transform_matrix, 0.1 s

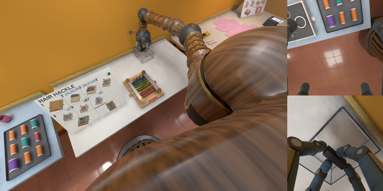R 816 -526 83, 0 0 -100, 0 -100 0, 60, tips 0 -38 179, 17 0 180, 0 41 179, -23 0 179. L 413 621 336, 0 0 -100, 50 -87 0, 195, tips 0 110 179, 110 0 179, 0 -110 179, -110 0 179. Base. Camera 90 -36 766, 40 -27 -88, -56 -83 0
right matrix: 1.000 -0.003 0.001 0.816 -0.003 -1.000 0.005 -0.526 0.001 -0.005 -1.000 0.083; gripper: 0.060; thumb: 0.000 -0.038 0.179; index: 0.017 0.000 0.180; middle: 0.000 0.041 0.179; ring: -0.023 0.000 0.179
left matrix: 0.867 0.499 0.001 0.413 0.499 -0.867 -0.003 0.621 -0.001 0.003 -1.000 0.336; gripper: 0.195; thumb: 0.000 0.110 0.179; index: 0.110 0.000 0.179; middle: 0.000 -0.110 0.179; ring: -0.110 0.000 0.179
base: 0.000 0.000 0.000

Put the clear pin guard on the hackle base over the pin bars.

right matrix: 1.000 -0.003 0.001 0.817 -0.003 -1.000 0.005 -0.526 0.001 -0.005 -1.000 0.083; index: 0.014 0.000 0.179; ring: -0.018 0.000 0.179
left matrix: 0.867 0.499 0.001 0.413 0.499 -0.867 -0.003 0.621 -0.001 0.004 -1.000 0.336
